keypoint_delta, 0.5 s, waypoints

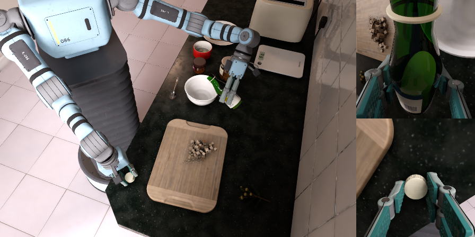R -173 889 399, 26 97 3, -88 25 -41, 31. L 182 818 690, -31 77 -56, 11 61 78, 52. Camera 915, 0 81 59, 100 0 0

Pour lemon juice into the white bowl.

R499500500514497506487505493 L492504504527493474521500496
